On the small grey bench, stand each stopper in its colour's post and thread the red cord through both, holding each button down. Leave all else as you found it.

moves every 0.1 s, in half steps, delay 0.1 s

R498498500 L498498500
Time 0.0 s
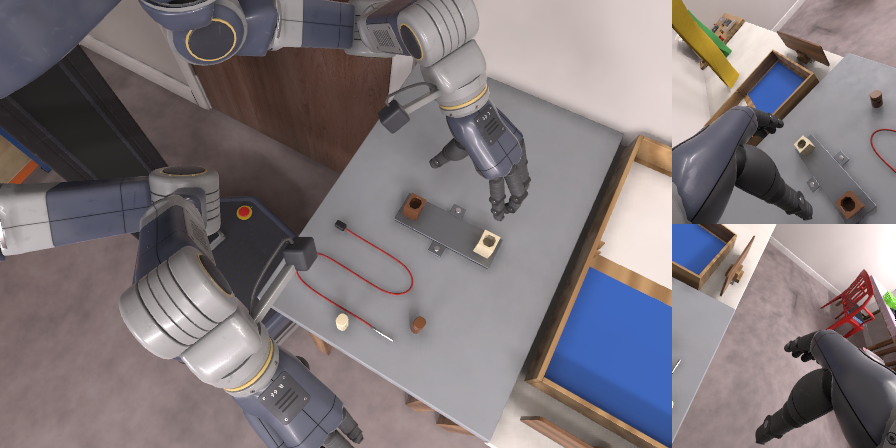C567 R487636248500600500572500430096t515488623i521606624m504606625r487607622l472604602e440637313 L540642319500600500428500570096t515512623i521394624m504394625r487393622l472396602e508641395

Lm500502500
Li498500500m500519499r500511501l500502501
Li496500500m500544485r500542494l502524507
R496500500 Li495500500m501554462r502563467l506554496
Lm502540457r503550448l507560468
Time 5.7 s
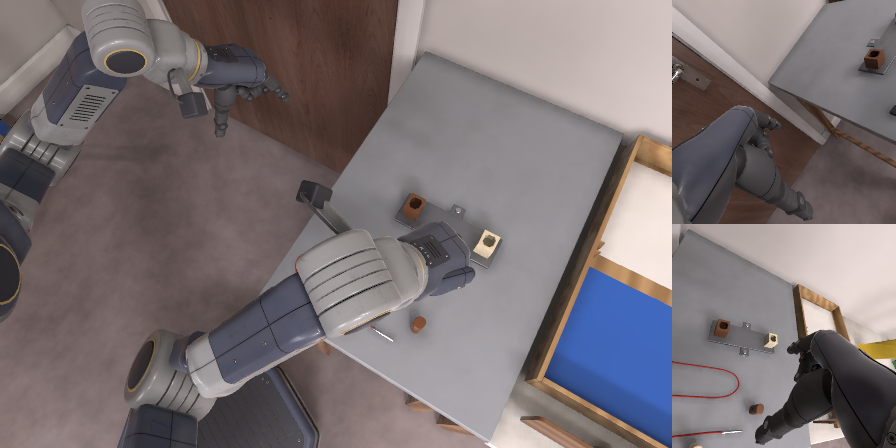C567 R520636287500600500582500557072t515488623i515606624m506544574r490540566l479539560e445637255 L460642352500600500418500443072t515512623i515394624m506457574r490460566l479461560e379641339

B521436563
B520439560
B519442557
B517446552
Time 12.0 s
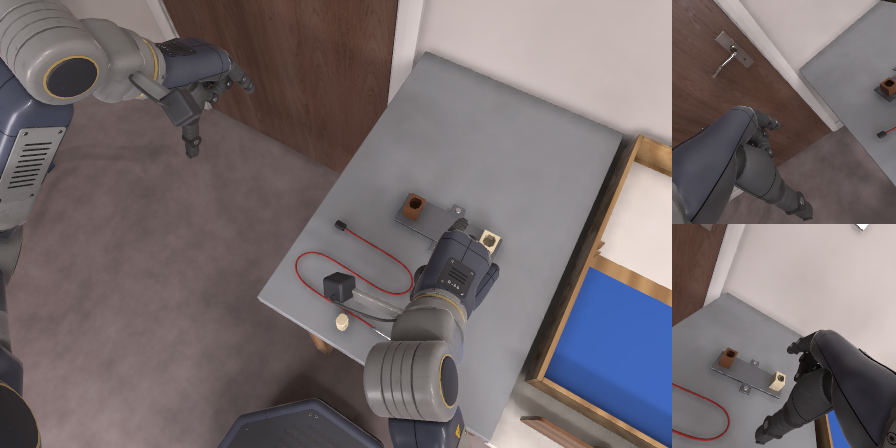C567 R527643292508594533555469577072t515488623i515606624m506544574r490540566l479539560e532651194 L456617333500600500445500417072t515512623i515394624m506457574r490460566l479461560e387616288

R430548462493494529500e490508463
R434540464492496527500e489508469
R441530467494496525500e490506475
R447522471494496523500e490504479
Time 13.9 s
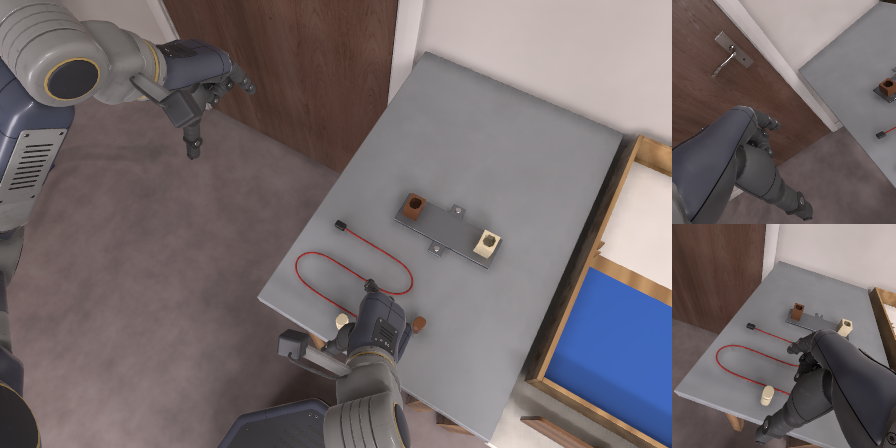C567 R496662277466591522556500583071t515488623i515605624m506544574r490540566l479539560e526654180 L458618332501600499444500417071t515512623i515395624m506457574r490460566l479461560e388617287

R484532505t500513501i500489500 L553550443489508487500t500487501i500511500
R490518503i500494498 L558554438489510485500i500506498
Ri500491488 L558554436489508485500i500509488e520552460
Rt500501497i501488482 L558556436489508487500t500499497i501512482e520550458
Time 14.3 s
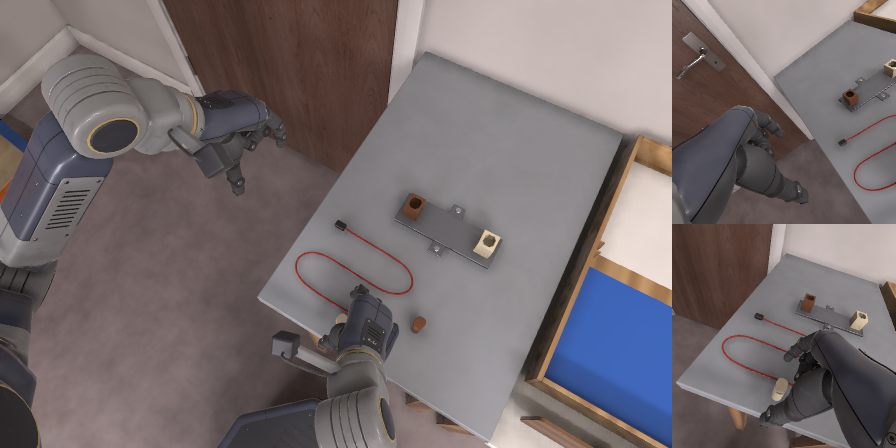C567 R493670278466592522554500584048t515504626i515590625m506544574r490540566l479539560e522655177 L469629320510599491439499420048t515496626i515410625m506457574r490460566l479461560e393628281

Rt500505493i501490485 L558556436489508487500t500495493i501510485e526552451
Rt500510485i501491493 L558556436489510485500t500490485i501509493e527552445
Rt500510484i500497499 L556556438489510485500t500490484i500503499e526548439
Rt500510488i500496499 L556554438489508485500t500490488i500504499e528544437
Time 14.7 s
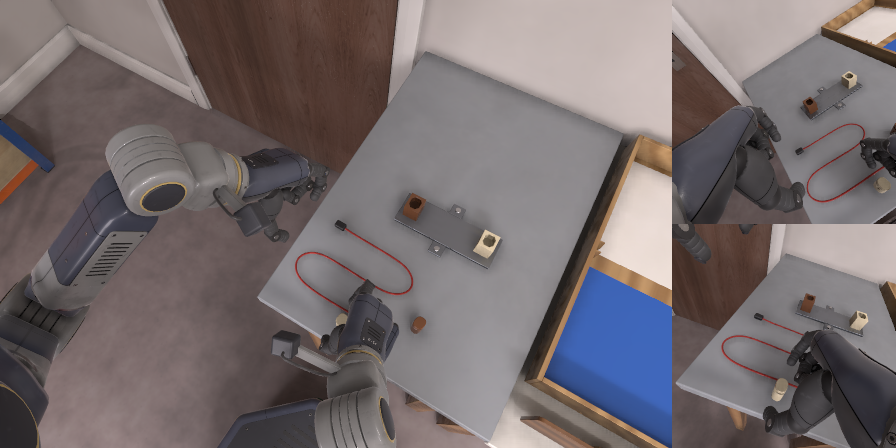C567 R493670278466591522555500584034t516510618i516575608m506544574r490540566l479539560e522655177 L482642307520596481434499425034t516490618i516425608m506457574r490460566l479461560e398639271

Rt500502500 L553550443491508487500t500498500
Rt500501502i501494499m500500499r500500499l500500499 L542540454493506491500t500499502i501506499m500500499r500500499l500500499
Rt501503498i500500501m500500501r500501500 L529528467495504492500t501497498i500500501m500500501r499500500
Rt500505496i500498500m500500499r500500499 L515514485t500495496i500502500m500500499r500500499
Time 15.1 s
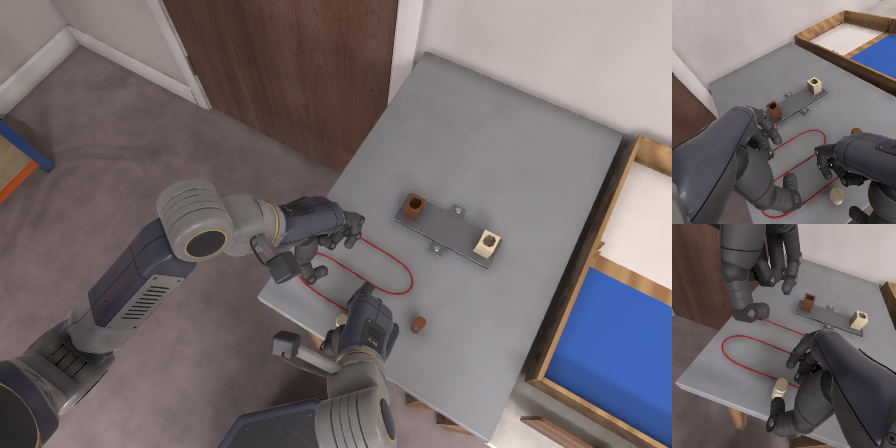C567 R493670278466591522555500584025t516517610i517571607m506544574r490540566l478539560e522655177 L494652294527592473430500429025t516483610i517429607m506457574r490460566l479461560e404648258

Rt501507496i501496498m500500497r500500497l501500497 L503502494t501493496i501504498m500500497r500500497l501500497
Rt500500499i500500499m500499500r499500500l501500501 Lt500501499i500500499m500500501r500500501l501500500
Rt500500501i499503501m500500502r500500501l500500501 Lt501500500i499497501m500500502r500500501l500500501
Rt500499501m500500502 Lt500501501m500500502l500500502
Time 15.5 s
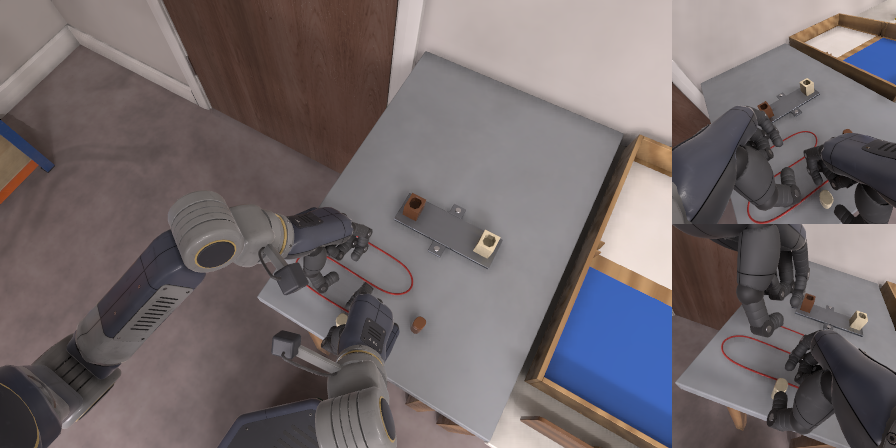C567 R493670278466591522555500584017t517523606i518568606m506543572r490540564l479539558e522655177 L496654292529591472429500429017t517477606i517432606m506457572r490460564l479461558e406649255

Li500498501
hold
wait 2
R500518498500498500500
R500536498500496500500
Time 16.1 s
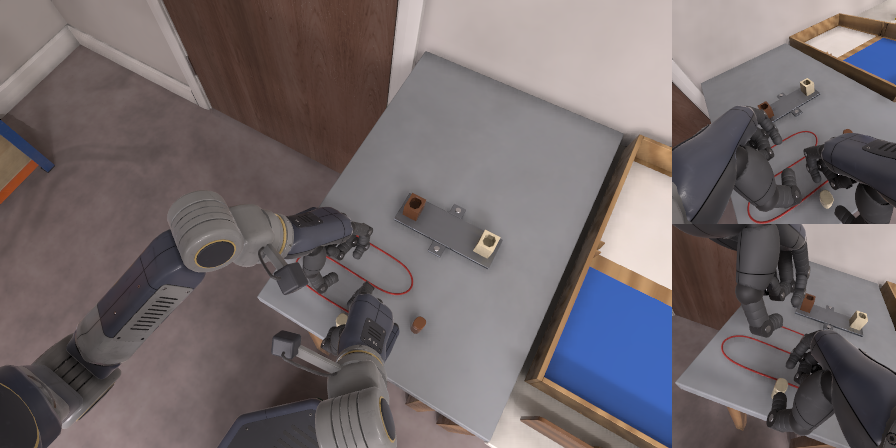C567 R493670278466591522555500584020t516523607i517571608m506543574r490540566l478539559e522655177 L496654292529591472429500429020t517478607i517428608m506457574r490460566l479461559e406649255

R500538498
R500532498
R500518498
hold
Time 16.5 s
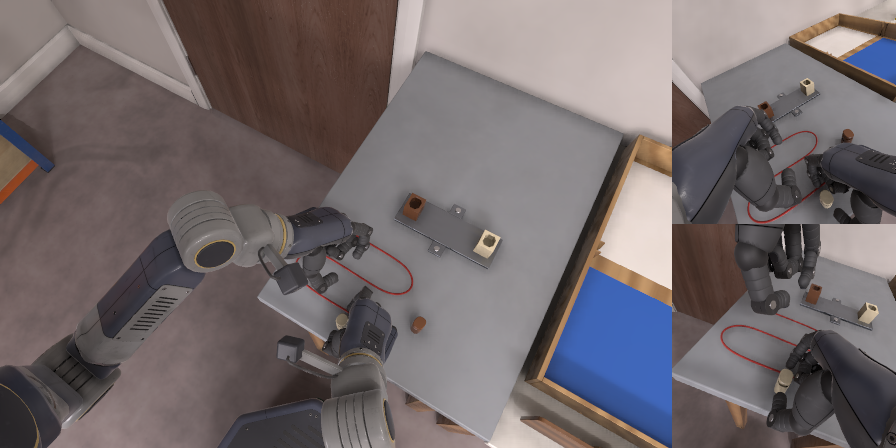C567 R493677278466591521553500585020t516522607i517571608m506543574r490540566l478539559e514655171 L496654292529591472429500429020t517478607i517428608m506457574r490460566l479461559e406649255

R500500498
Rt501504500i501496500
Rt501505500i501495500
Ri501495500
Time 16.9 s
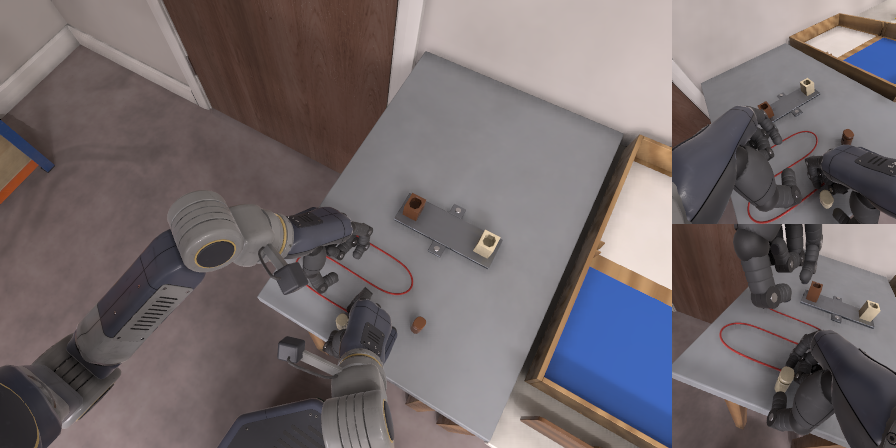C567 R493678278466591521553500585017t517524607i517569608m506543574r490540566l478539559e514655171 L496654292529591472429500429020t517478607i517428608m506457574r490460566l479461559e406649255

Ri500495500
Rt500501500i500495500
Rt500502500i500495500
Rt500503500i501495500
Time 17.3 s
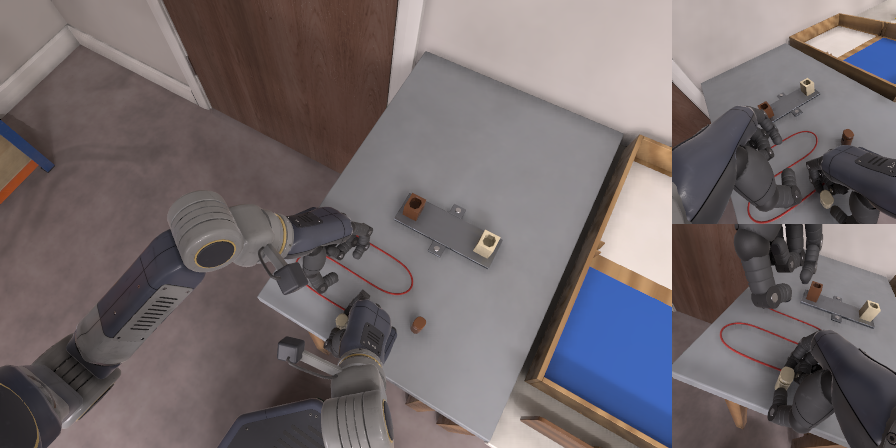C567 R493678278466591521553500585010t517528607i518563608m506543574r490540566l478539559e514655171 L496654292529591472429500429020t517478607i517428608m506457574r490460566l479461559e406649255

Rt500504500i501495500
Rt500501499i500498499
Rt501504497i501495496m500500498r500500498l501500499
Rt501508496i501492495m500500497r500500497l501500497
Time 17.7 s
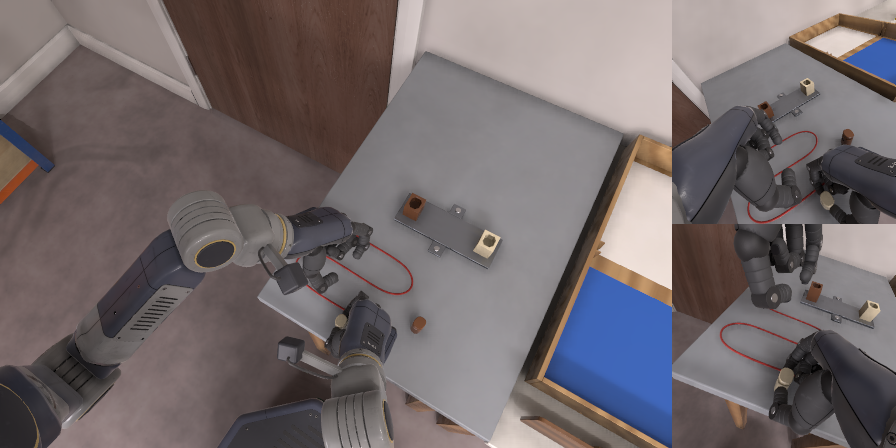C567 R493678278466591521553500585008t517529607i518561608m506543574r490540566l478539559e514655171 L496654292529591472429500429020t517478607i517428608m506457574r490460566l479461559e406649255

Rt501508496m500500497
R502496498t500509496i502489495m500500497r500500497l501500497
R504478500m500500497r500500497
R510458503m500500497r500500497l500500498
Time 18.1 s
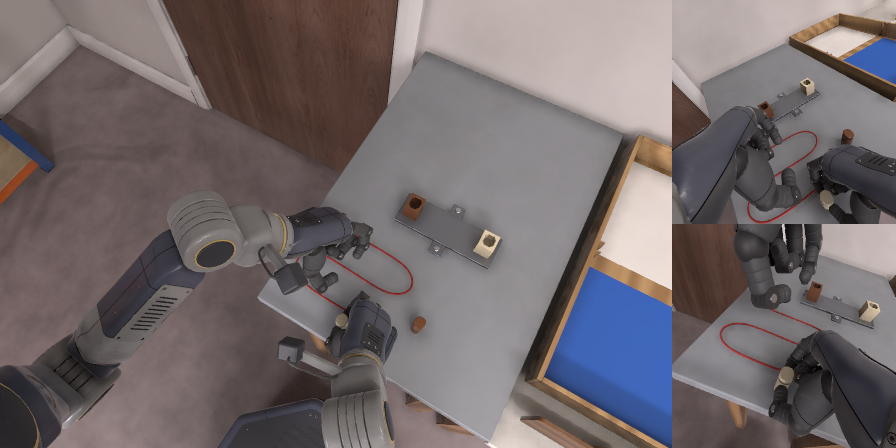C567 R493677278466592521553500585007t518531607i518561608m506543570r490540562l479539556e514655171 L496654292529591472429500429020t517478607i517428608m506457574r490460566l479461559e406649255

R525450512m500500497r500500497l500500498
R542452522e575492549
R561466532m500500497r500501498l500501498e570488544
R576482537e559486535
